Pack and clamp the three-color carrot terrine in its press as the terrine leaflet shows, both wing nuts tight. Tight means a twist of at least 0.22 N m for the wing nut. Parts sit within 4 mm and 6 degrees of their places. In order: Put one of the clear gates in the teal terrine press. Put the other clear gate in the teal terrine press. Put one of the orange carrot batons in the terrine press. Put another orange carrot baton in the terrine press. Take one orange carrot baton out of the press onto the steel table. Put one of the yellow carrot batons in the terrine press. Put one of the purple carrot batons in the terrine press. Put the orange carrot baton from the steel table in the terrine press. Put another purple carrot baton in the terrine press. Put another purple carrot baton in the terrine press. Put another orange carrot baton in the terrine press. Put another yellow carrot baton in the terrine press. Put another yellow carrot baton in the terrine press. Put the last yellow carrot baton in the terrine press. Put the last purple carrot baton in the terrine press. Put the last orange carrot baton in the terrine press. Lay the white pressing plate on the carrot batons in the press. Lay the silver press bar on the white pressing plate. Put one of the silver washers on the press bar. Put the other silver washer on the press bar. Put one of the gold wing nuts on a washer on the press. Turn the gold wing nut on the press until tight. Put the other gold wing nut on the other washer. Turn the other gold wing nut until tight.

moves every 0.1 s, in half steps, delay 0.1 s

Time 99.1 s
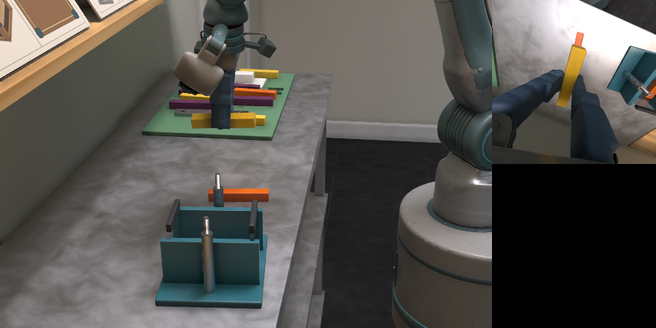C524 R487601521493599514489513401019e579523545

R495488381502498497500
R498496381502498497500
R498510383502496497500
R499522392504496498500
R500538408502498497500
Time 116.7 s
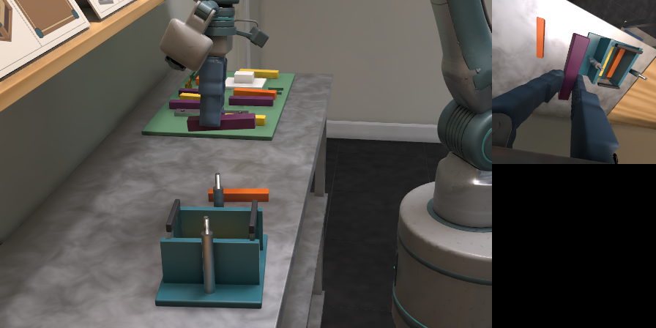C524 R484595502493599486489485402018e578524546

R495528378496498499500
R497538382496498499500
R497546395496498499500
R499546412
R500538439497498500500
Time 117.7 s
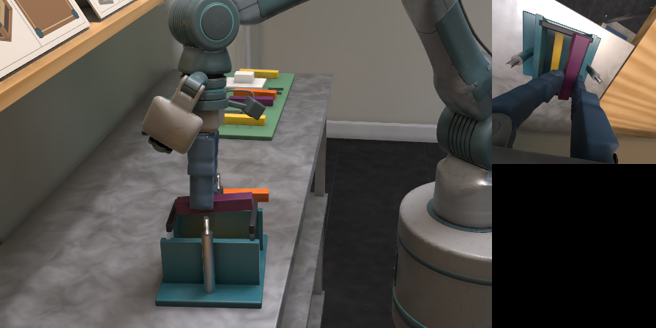C524 R482610464495598482492482402018e565534527

hold
hold
R503496505
hold
hold
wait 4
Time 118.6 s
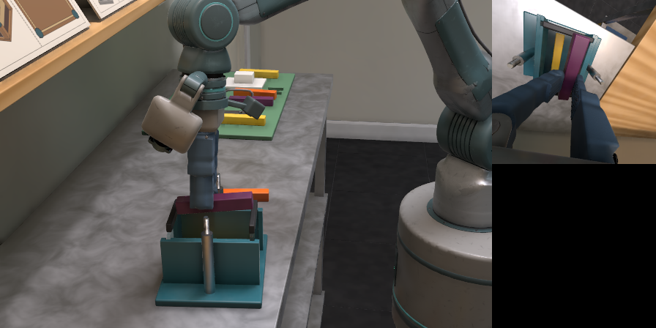C524 R482610464495598482492482402018e565534527

R502502501
R502506501502500501500
R500508500
R500508500
R498504503
R495500503
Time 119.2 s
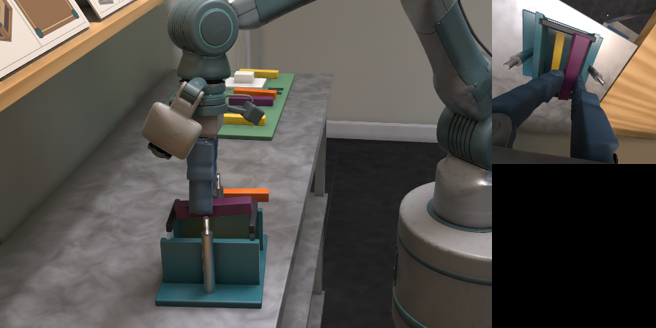C524 R482612464495598483492483402018e564534526

R496498502499500504500
R500500500499500507500
R503498500501500508500
R503500500501500511500
R504502501500500510500
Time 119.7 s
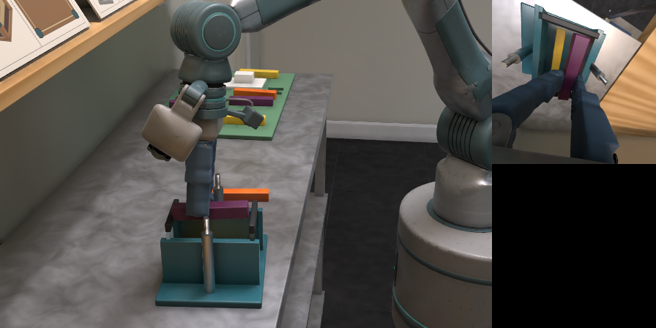C524 R481613465491598483492482402018e565534527

R506504502501500506500
R506508502
R504514501
R504524501
R503536500
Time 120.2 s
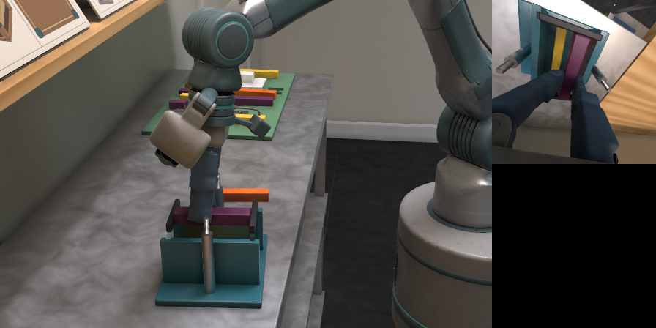C524 R481615465487598484493483402018e567532527

R503552500
R503560502
R503550502
R502534501
R503516500
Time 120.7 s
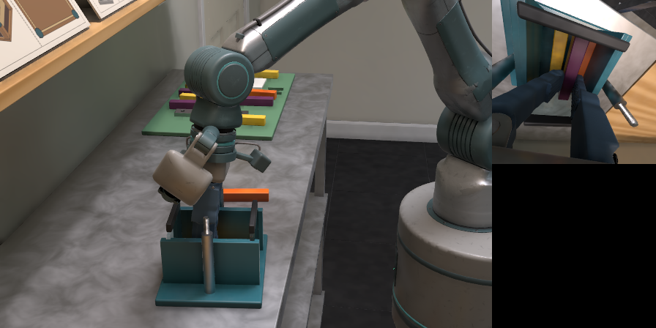C524 R481629465487598484493483402018e565534525

hold
hold
R503498502499500502510
R503498502499500502506
R503498502500500500500
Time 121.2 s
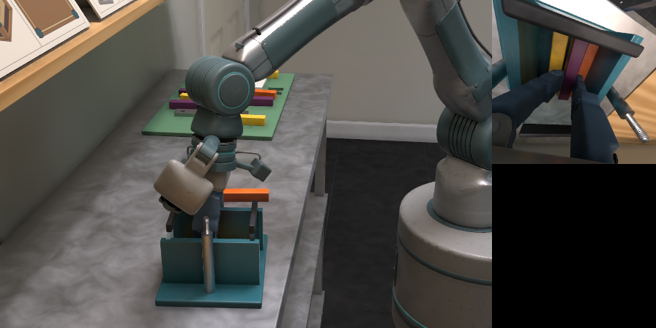C524 R481632464486598483493482402019e564535525

hold
hold
hold
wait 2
R502480501
R502462501501500498500
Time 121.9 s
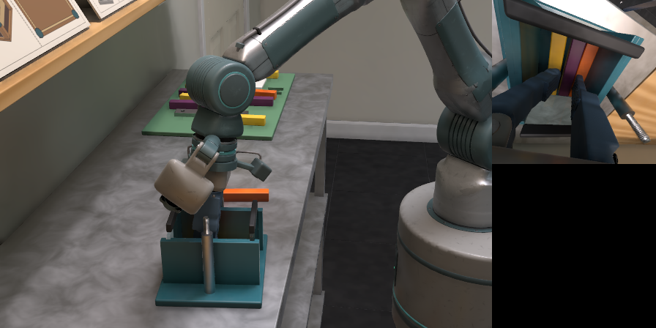C524 R481632465486598483493482402025e564535525

R495448506505500494500
R490446510510498487503
R487448513512498484500
R491454518511498486529
R495470532507500491500
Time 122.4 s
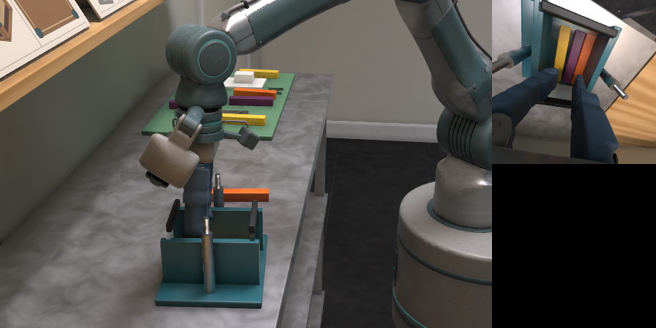C524 R479620466494599489493489401028e561537524

R502486542504500495523
R504504539
R504520527
R503540512
R502552504
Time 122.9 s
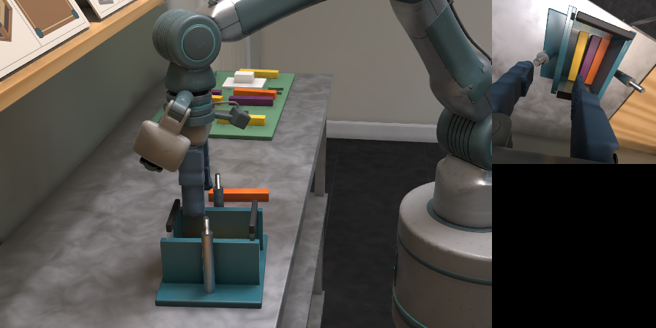C524 R479618475499600493493493401065e560537527

R503554500500500500500
R503548500
R504534501
R502520501
hold
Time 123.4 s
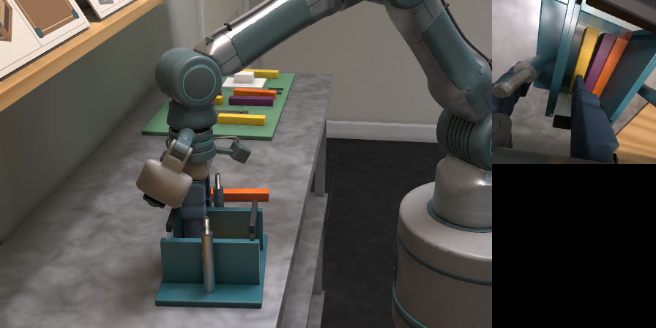C524 R479632475499600493493493400065e557539526

hold
R503504500
R502502497
R502502494
R502502494
R502502494
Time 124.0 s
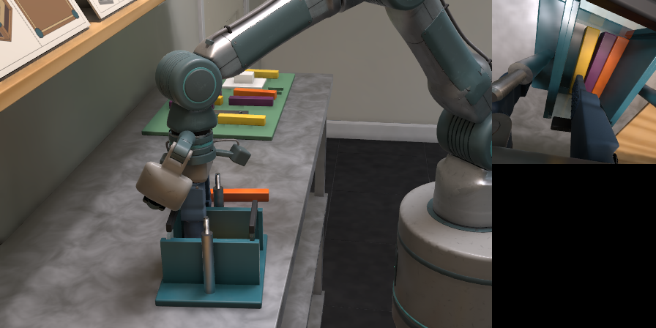C524 R478632475499600493493493401065e557539525

R503502493
hold
hold
R502496497
R502488497
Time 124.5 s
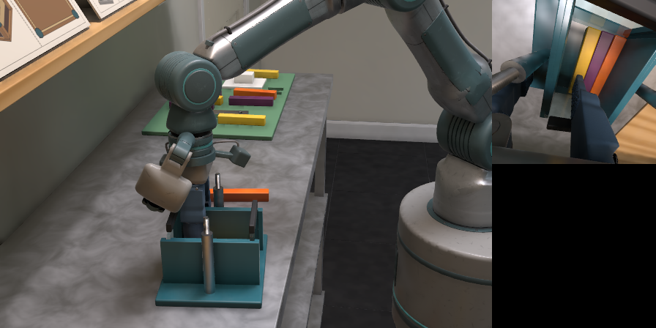C524 R478632474499600493493493400065e557539525

R503480500
R504474501
R503476500
R503482500
R502490501
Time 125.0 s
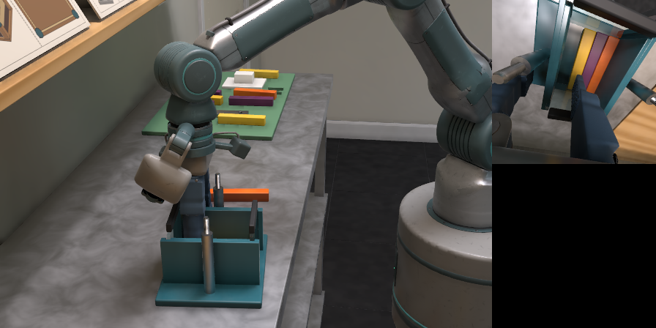C524 R478628473499600493493493401065e558539525

R502494501
hold
hold
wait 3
R504480501
R504460501500500500497
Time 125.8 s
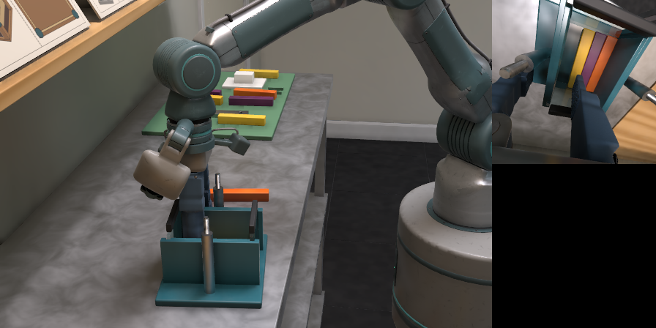C524 R478627473499600493493493400065e558539525

R503440502
R502430501503500500487
R500430503508500499500
R502442507511500499500
R499464517508500499500
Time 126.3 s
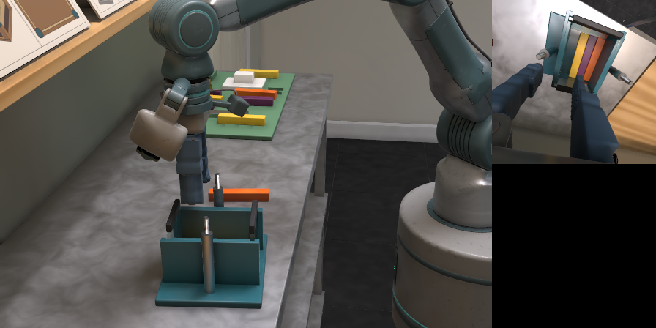C524 R478611474500600497493497400052e559537525

R494484536506498499496
R492502565
R493514589500498500489
R508524606
R523536613502498501490
